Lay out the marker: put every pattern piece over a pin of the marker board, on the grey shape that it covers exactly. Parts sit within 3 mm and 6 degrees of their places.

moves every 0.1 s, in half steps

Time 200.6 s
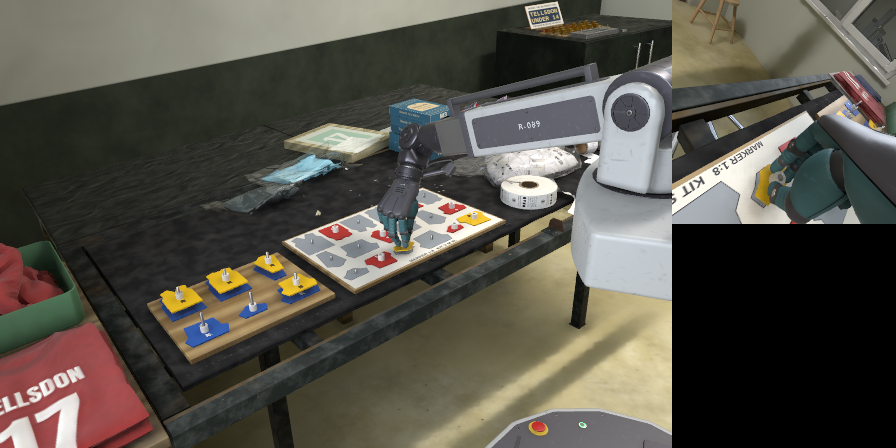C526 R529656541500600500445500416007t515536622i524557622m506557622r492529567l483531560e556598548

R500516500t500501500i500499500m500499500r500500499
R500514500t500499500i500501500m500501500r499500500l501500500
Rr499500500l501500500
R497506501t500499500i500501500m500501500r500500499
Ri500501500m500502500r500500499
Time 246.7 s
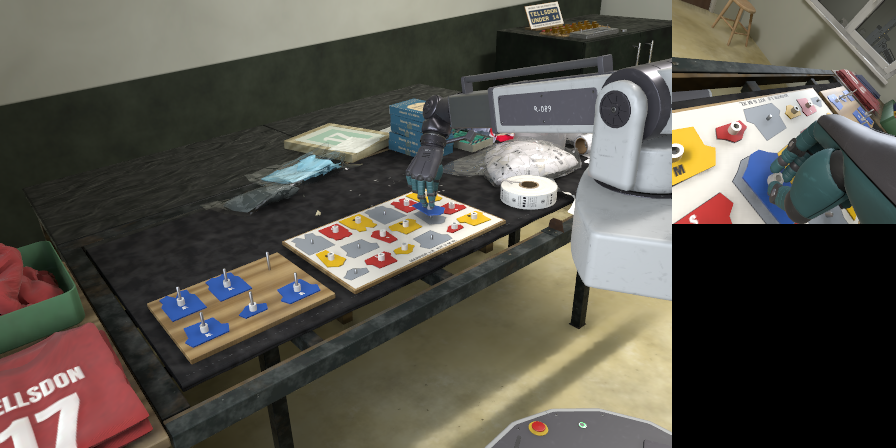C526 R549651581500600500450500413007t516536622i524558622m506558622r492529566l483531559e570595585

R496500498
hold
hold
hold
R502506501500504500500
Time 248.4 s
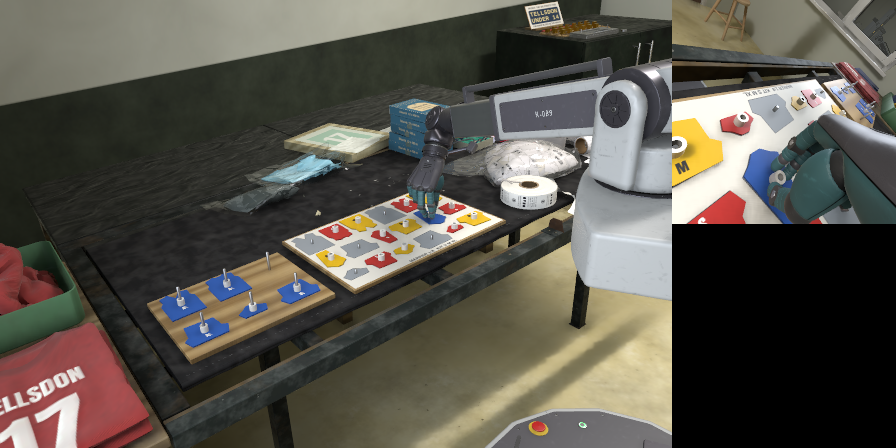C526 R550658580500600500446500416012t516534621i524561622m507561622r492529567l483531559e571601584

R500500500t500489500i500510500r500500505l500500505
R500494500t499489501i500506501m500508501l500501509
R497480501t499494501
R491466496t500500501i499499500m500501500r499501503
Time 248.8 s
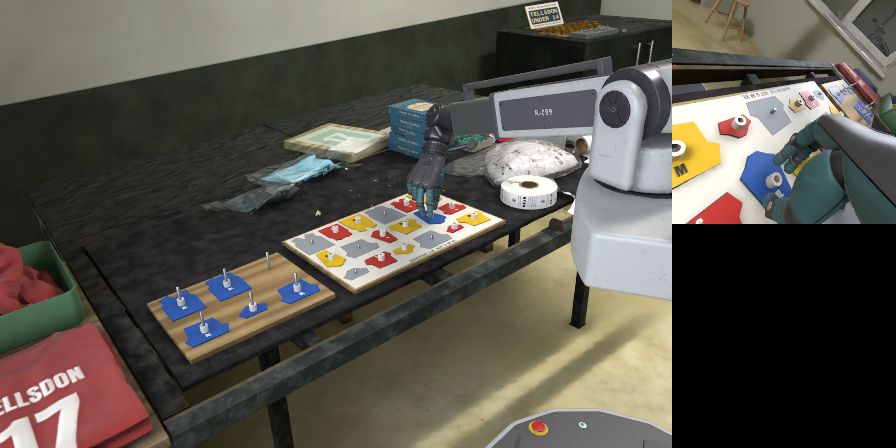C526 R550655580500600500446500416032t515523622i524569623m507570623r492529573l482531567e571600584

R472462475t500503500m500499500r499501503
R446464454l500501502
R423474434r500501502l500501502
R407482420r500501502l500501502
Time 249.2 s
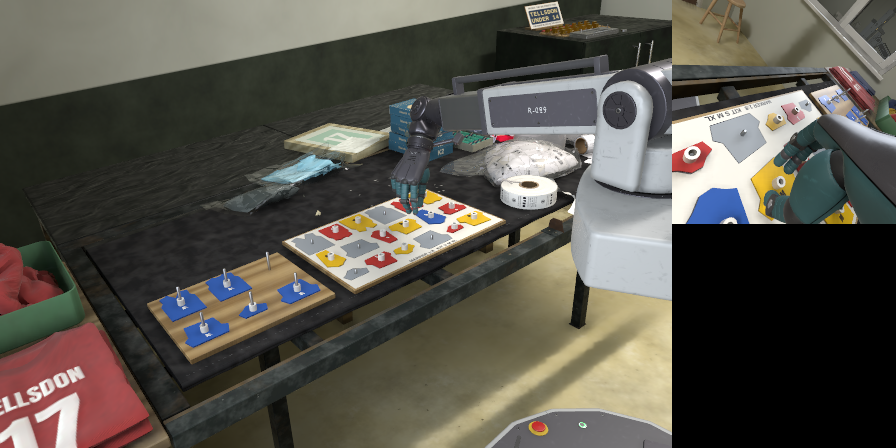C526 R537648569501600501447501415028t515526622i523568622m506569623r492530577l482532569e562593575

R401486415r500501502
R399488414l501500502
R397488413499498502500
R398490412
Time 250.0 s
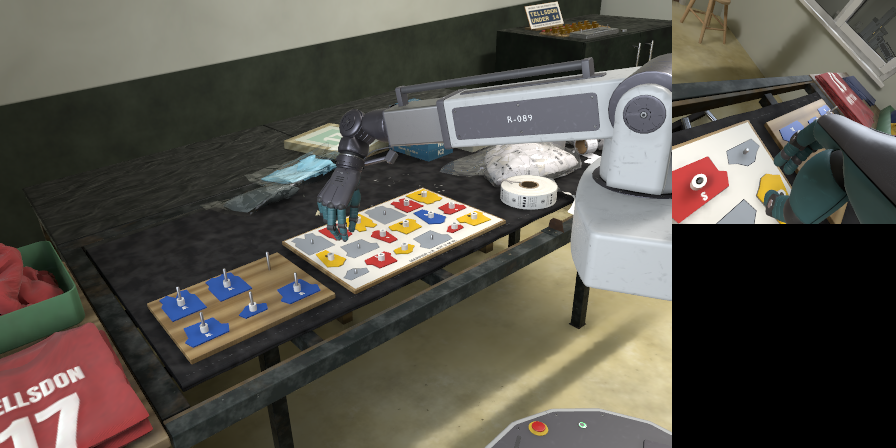C526 R496643533501600501448501415027t515526622i523568622m506569623r492531579l482532571e526588544

R399490414
R399494414
R397496413497498501500
R397498413
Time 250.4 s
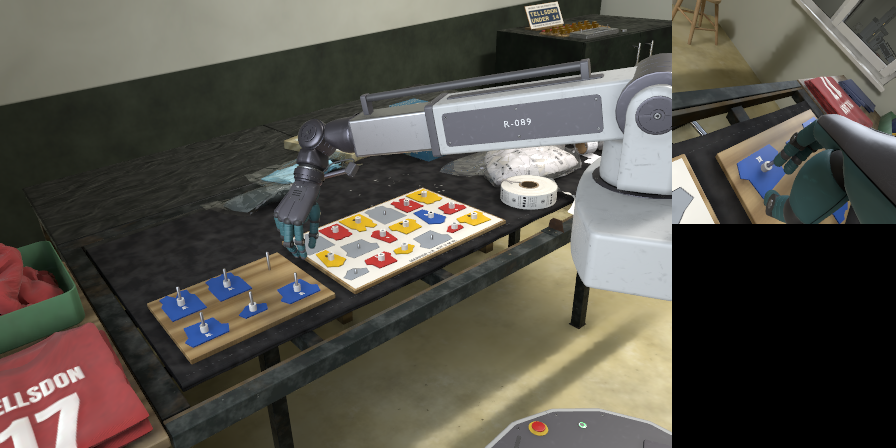C526 R472641512501600500448501414027t515526622i523568622m506569623r492531579l482532571e507587529

R397500413
R401500415
R412504425
R425510438
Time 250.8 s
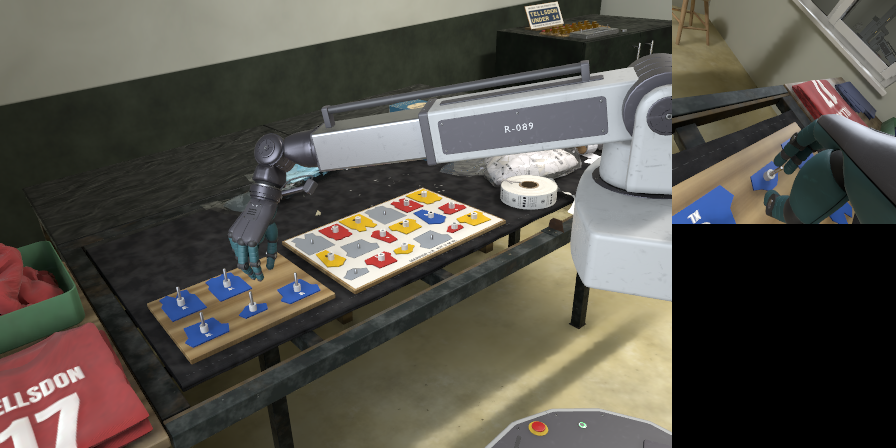C526 R452642494501600500448501414027t515526622i523568622m506569623r492531579l482532571e488588514

R448516460
R470518479
R487512494
hold
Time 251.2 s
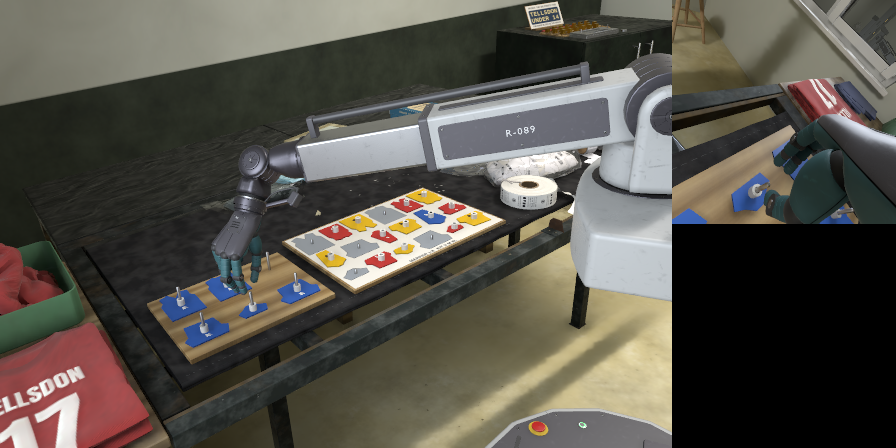C526 R447645489501600500448500414027t515526622i523568622m506569623r492531579l482532571e481591509

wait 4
R501500503
hold
hold
R501498503
hold
R501502503t500501500i500501500m500498500
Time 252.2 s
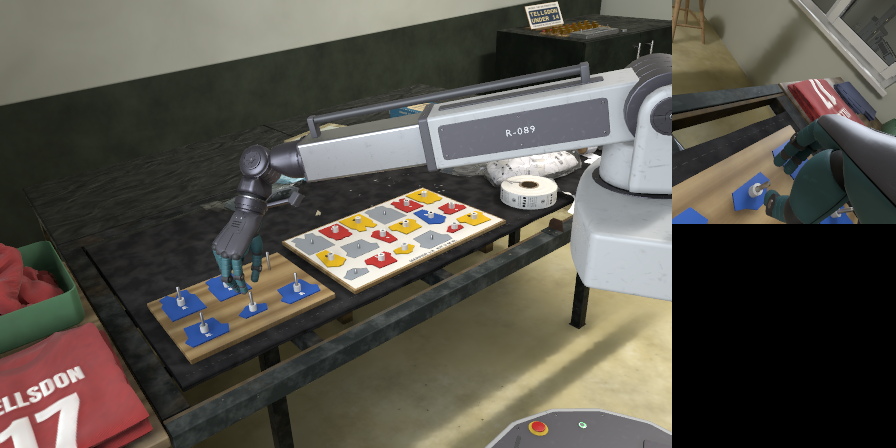C526 R447645490500600500448500414027t515526622i523568622m506569623r492531579l482532571e482591509

R501514503t500505500i500498500m500495500
R503528504m500495500
R503542504t500504500m500495500
R503550504t500504500i500498500m500495500
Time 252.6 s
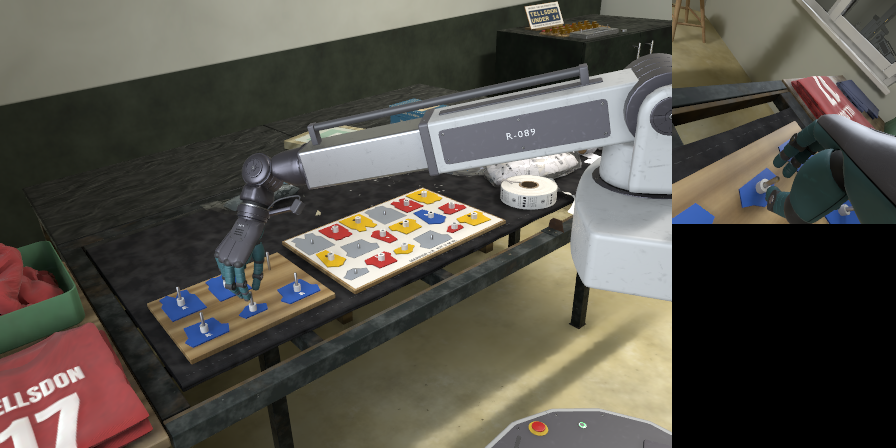C526 R447651490500600500448500414019t515531622i523567622m506563623r492531579l482532571e482596509

R503542504t500504500m500495500
R501528503t500504500i500498500m500495500
R499514502t500504500i500498500m500495500
Rt500503500i500498500m499500500
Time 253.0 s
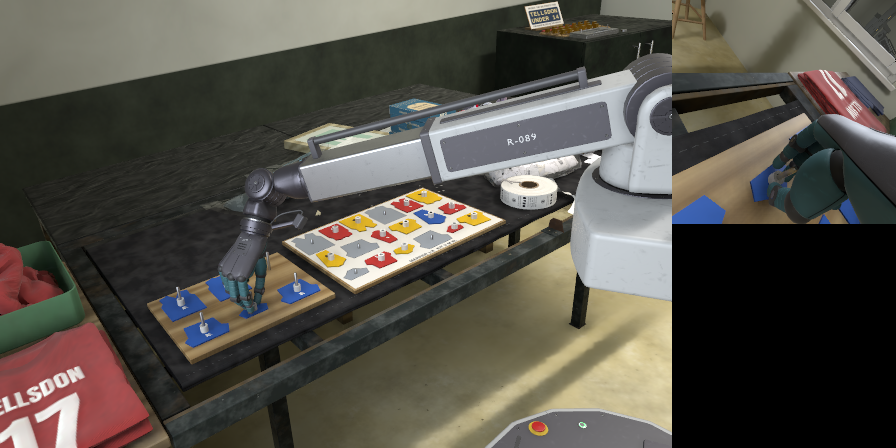C526 R447657490500600500448500414011t515535622i523564623m507558623r492531579l482532571e482602510

Rt500499500i500498500m500501500
R501500503i500498500
Ri500498500
Ri500497500
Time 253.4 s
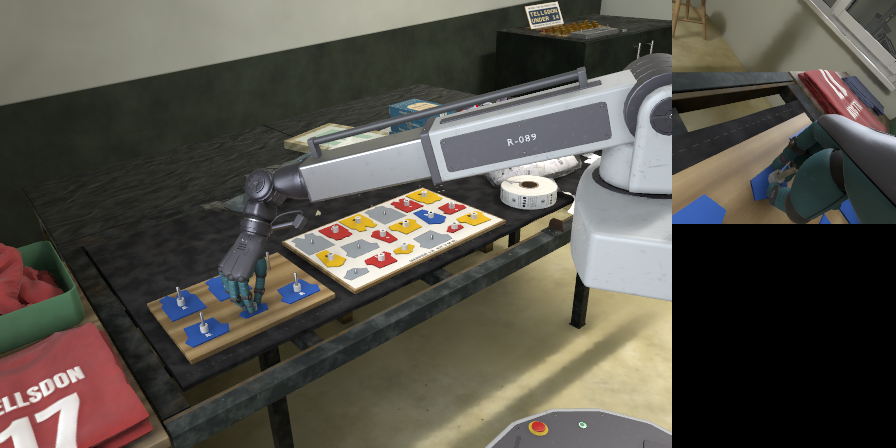C526 R448657490500600500448500414011t515535622i523562623m506559623r492531579l482532571e482602510

hold
Ri500497500
Rt500504499i500501500m500497499r500500499l500500499
Rt501508498i500499500m500495498r500499496l501500497
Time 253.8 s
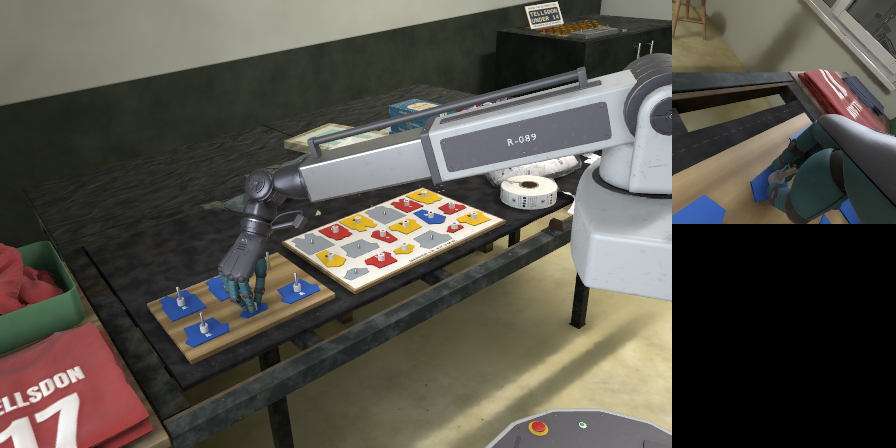C526 R448657490500600500448500414010t515535622i524561623m506559623r492531579l482532570e482602510

Rt500506498m500496498l502499496
Rt500504499i500498500r500499496l502499496
Rr500499496l501499496
Rr500499496
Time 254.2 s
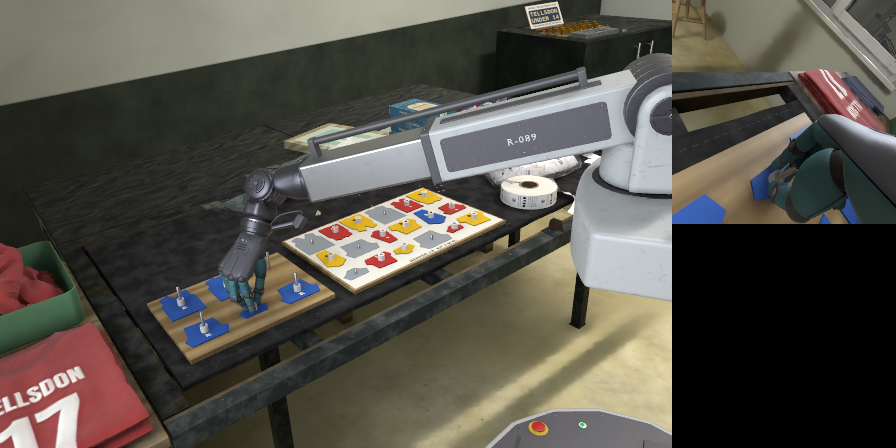C526 R448657490500600500448500414008t516537622i524561623m507558623r492530574l483531565e482602510

R502490501r500499496l500500498
R502478501t500505498r500499496l500500498
R499464502m499496499
R499454502i499498500r500500497
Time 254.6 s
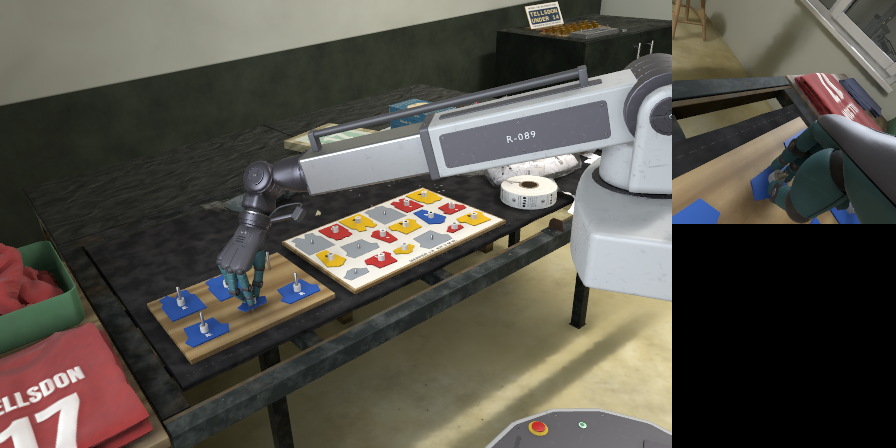C526 R447652490500600500448500414007t515537621i524561623m506558623r492529570l483531562e482598510

R501446503
R503442504t500503499m500497499
R522454515
R549472528
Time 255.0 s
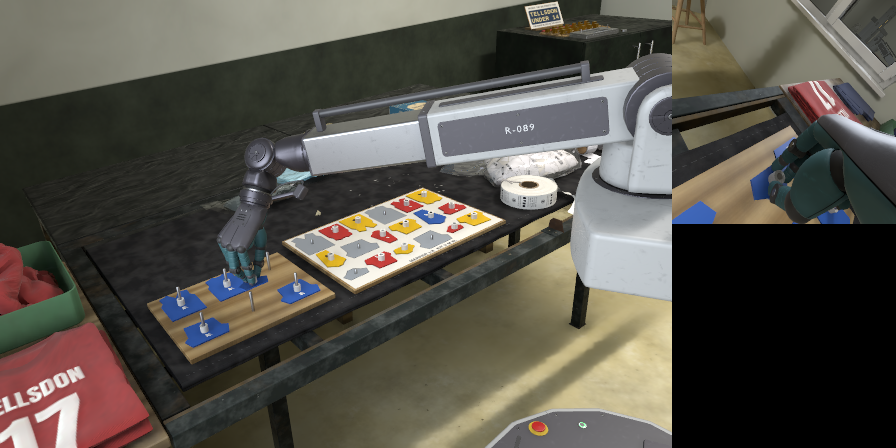C526 R451642492500600500448500414008t515537621i523561622m506557623r492529569l483531562e484588511

R577486543
R599494556500498500500
R612498562
R614502563500498500500t500505499
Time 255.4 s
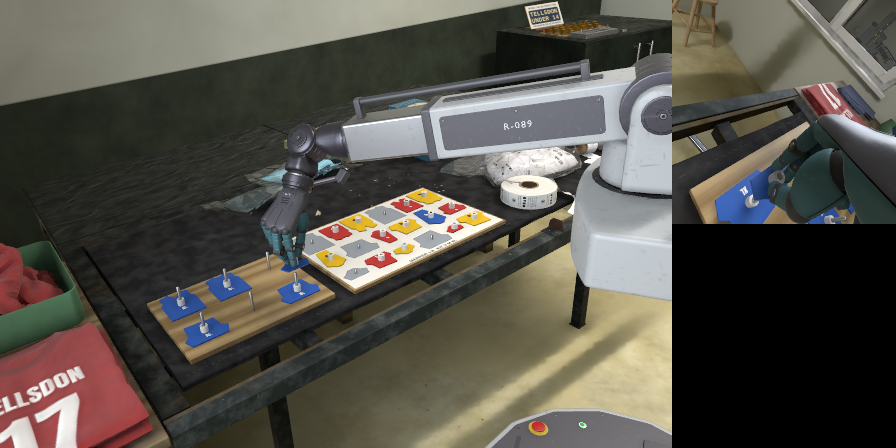C526 R473640504499600500449500414008t515536621i523560622m506557623r492529569l483531562e503586519

R612510562t500506498i500498499m500496498r500500498l501500500
R609518563501496498500t500507498r500500497l501500499
R596532555i500497500
R577546543m500496499r500500497l501501499
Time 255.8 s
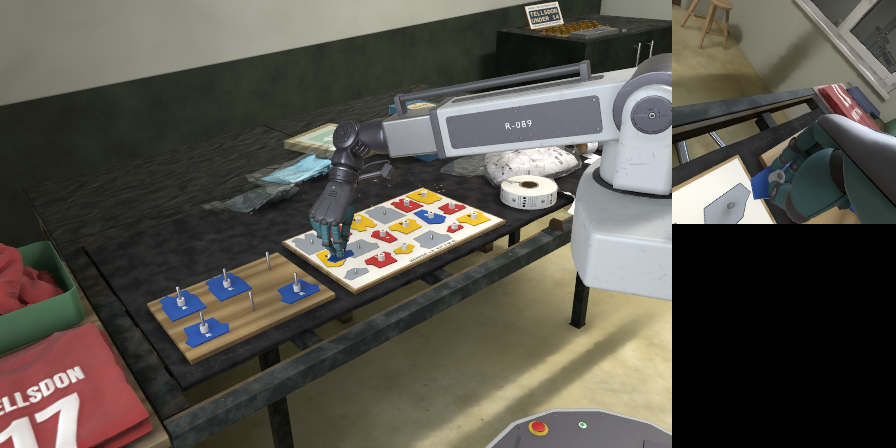C526 R492644515499600500450499413007t515537622i524561622m506557623r492529568l483530560e524589529

R550544530
R525532517
R510518507t500505498r499500497
R503506504t499504499i499499500m500497499r499500499
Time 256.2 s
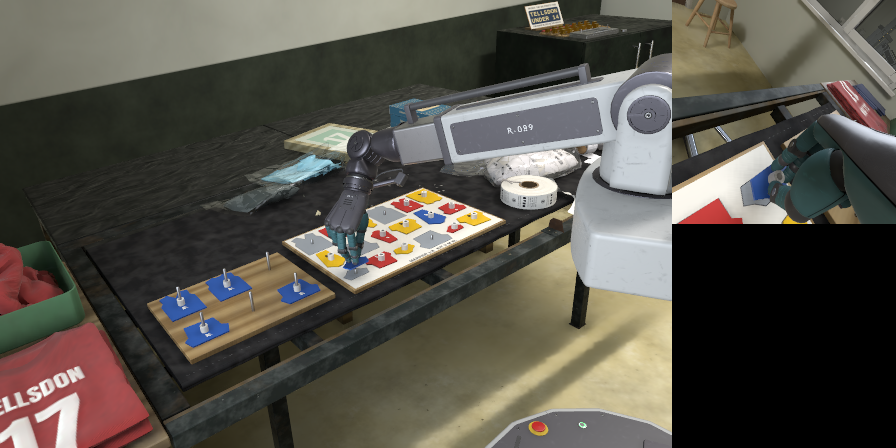C526 R500651519500600500450500413007t515537622i524560622m506557623r492529567l483531559e530595532

Rr499500500l500500502
hold
Rt500505498r500501501l501500503
hold
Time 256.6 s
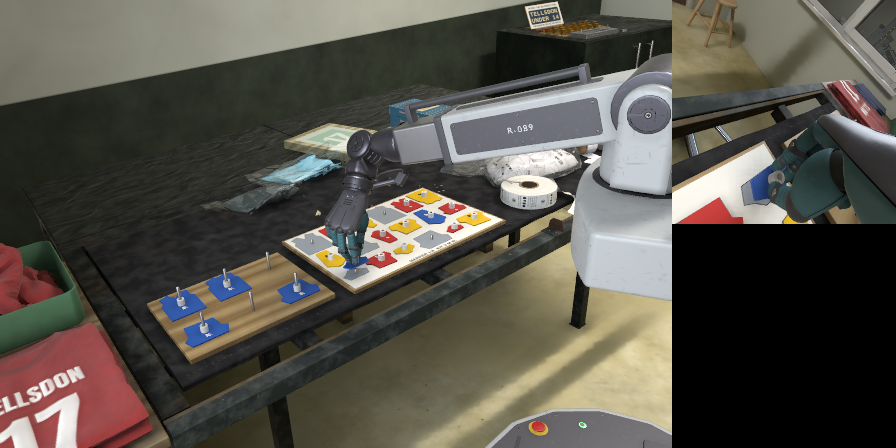C526 R500651519500600500451500413007t515536622i523560622m507557623r492529568l483531561e530595532

hold
R497502501
hold
R500500500
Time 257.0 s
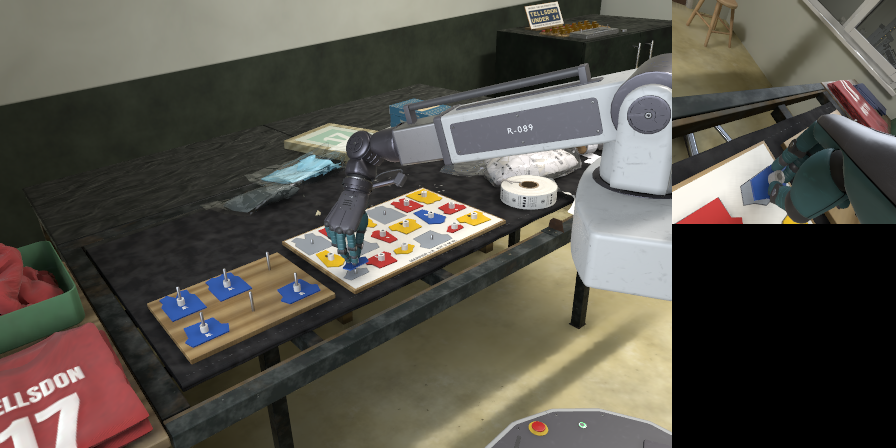C526 R500651519500600500451500413007t515537622i523560622m507557623r492530569l483531561e530595532

hold
hold
R498506504500504500500
R500514504500508500500
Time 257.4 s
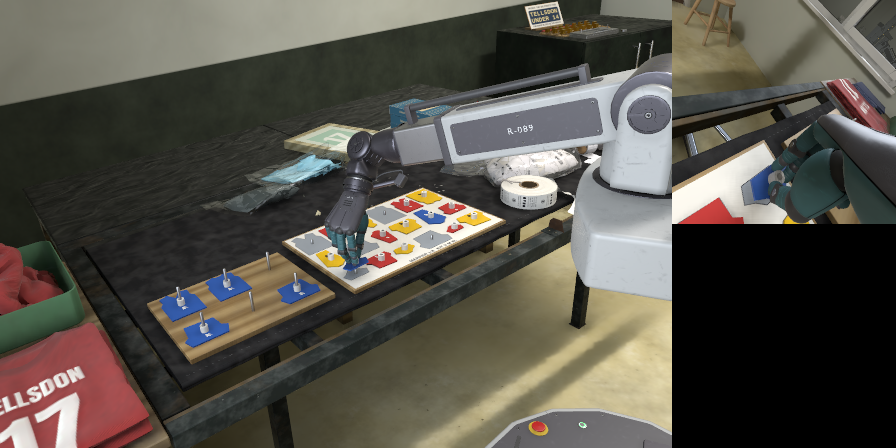C526 R500652519500600500449500414007t515537622i523560622m507557623r492530569l483531561e530595531

R501516503498508499500
R499516502
R499518502500500500500i500499500m499496498
R500518500t500503499m500497499
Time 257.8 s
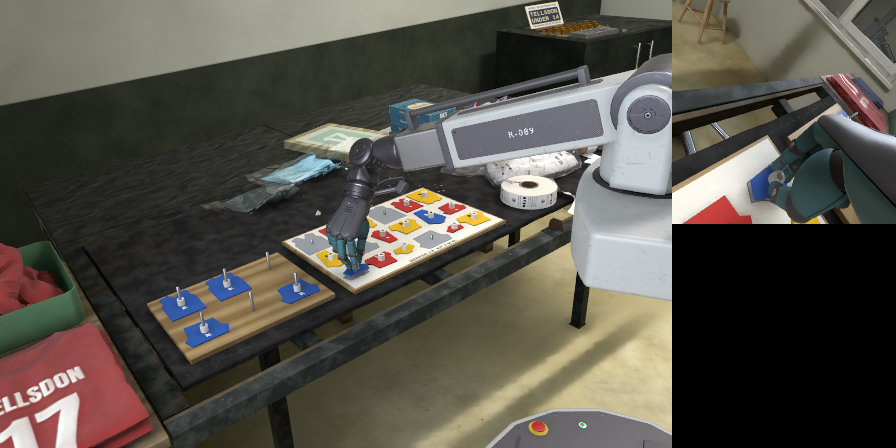C526 R500656519500600500447500415007t515537622i523561622m506557623r492530569l483531561e531598532

R500516500t500501500m500499500r500500499
R499514502t500499500i500501500m500501500r500500499l500500499
R499510502m500501500r499500500l500500499
Rt500499500m500502500r499500500l500500501
Ri500502500r500500501l500500501
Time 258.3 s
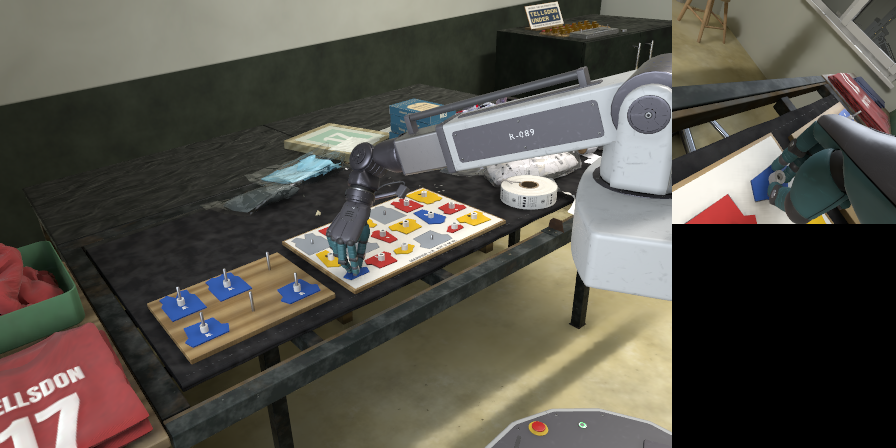C526 R500658519500600500447500415009t515535622i523561623m506558623r491530569l482531561e531600532

Rt500496500i500503500m500505500r501500500
Rt500491500i500507500m500511500r500500502l500500502
R499502502t500488500i500507500m500515500r500500504l500501506
R499496502t500487501i500505500m500514500r499500505
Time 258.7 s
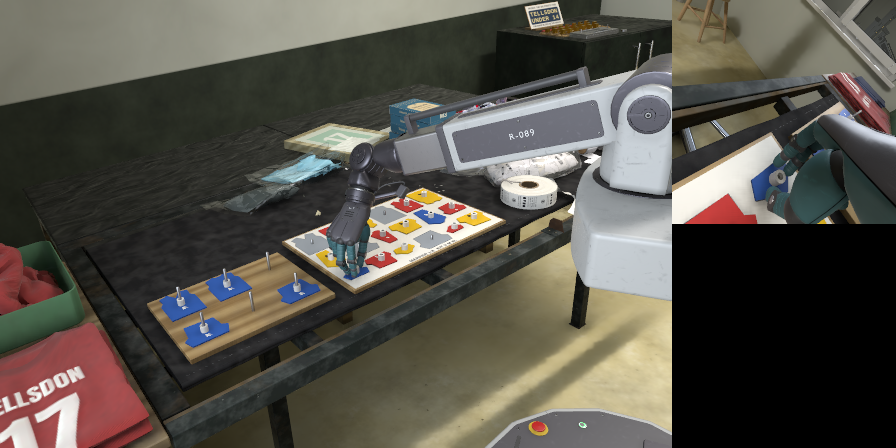C526 R500658519500600500447500415026t515527621i523568623m506569623r492530573l482531565e531600532

R497480501t500490501i500501500m500510500r500500504l500501506
R494460499t500499500m500500501r500501503
R470446488t500503500m500495500r500501502l500501503
R441438474t500505500m500494500
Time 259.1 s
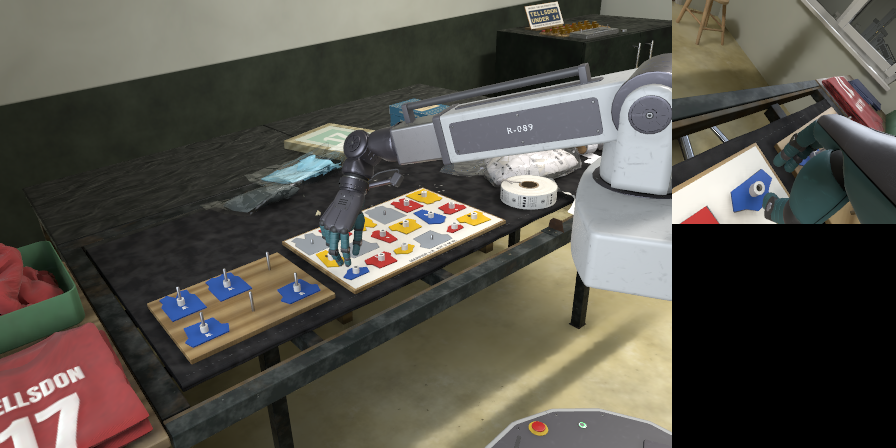C526 R496649517500600500447500415031t515524622i523569623m506571623r492531577l482532569e529594530

R413446463500498500500r500501501l500500502
R399462456
R399486456
R412504462
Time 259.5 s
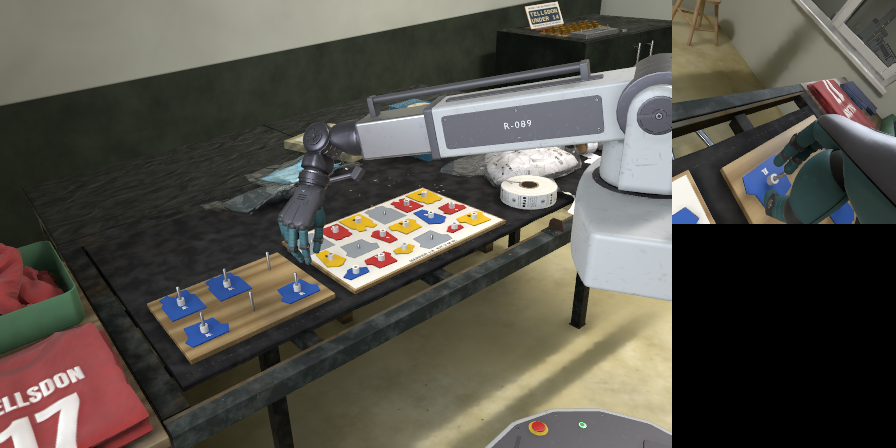C526 R475642508501600501448501415027t515527622i523569623m506569623r492532578l482532571e510587524

R439516475
R466518488
R487512496
hold
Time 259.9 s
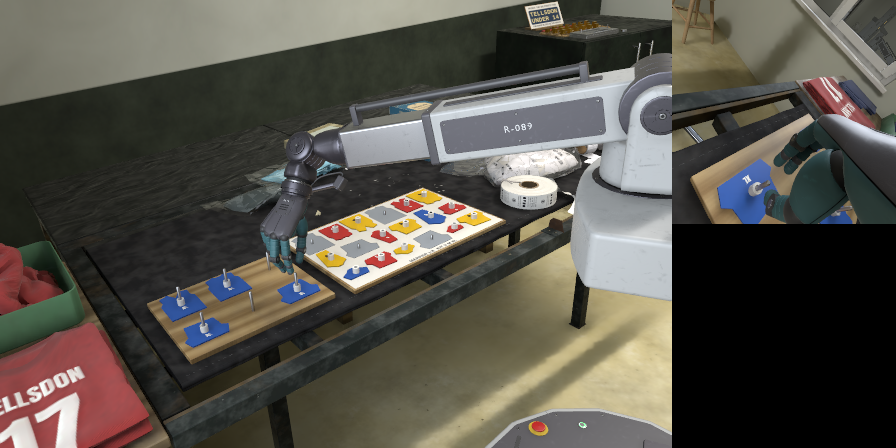C526 R468645505500600500448500415027t515527622i523569623m506569623r492532578l482532571e502590521

hold
hold
hold
R501514503t500501500i500498500m500499500
R502530501t500504500i500495500m500496500
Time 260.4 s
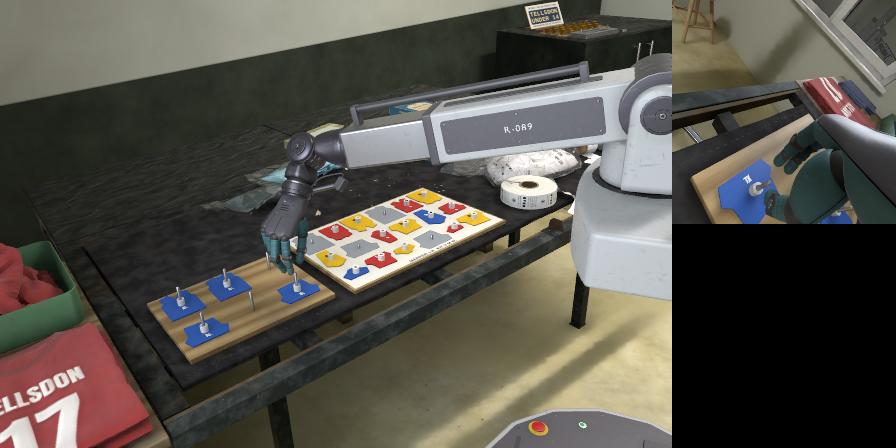C526 R469646505500600500448500415027t515527622i523568623m506568623r492532578l482532571e502591521

R502546501m500496500
R501554503t500504500i500495499m500496500
R501544503500498500500t500504500i500495499m500496500
R501528503t500504500m500496500
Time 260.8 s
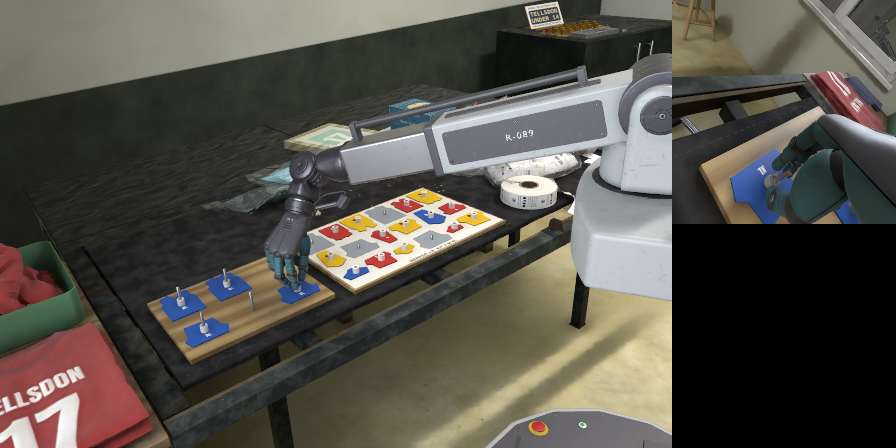C526 R469655505500600500448500415018t515531622i523562623m506564623r492532578l482532571e502600522

R499514502t500504500m500495500
Rt499504500m500495500
Rt499504500m500495500
Rt500501500m500495500
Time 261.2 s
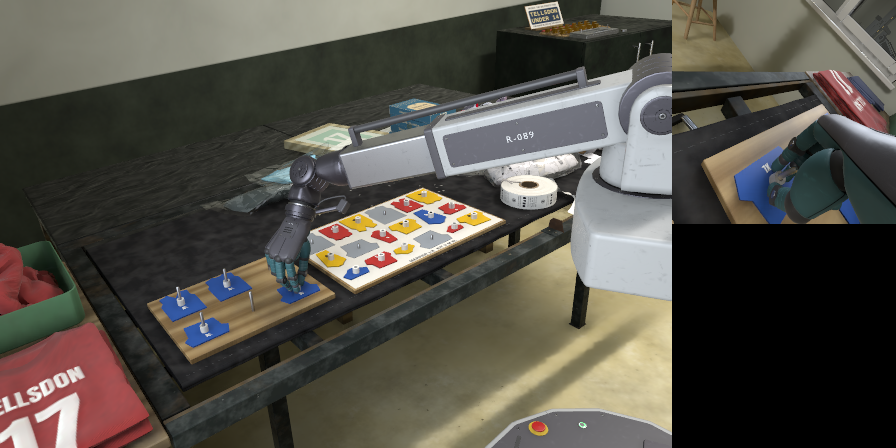C526 R469658505500600500448500414009t515535622i523560622m506558623r492532578l482532571e502601522

R502502501t500499500m500501500
Rm500501499
hold
Rt500503499i500503500m500497499
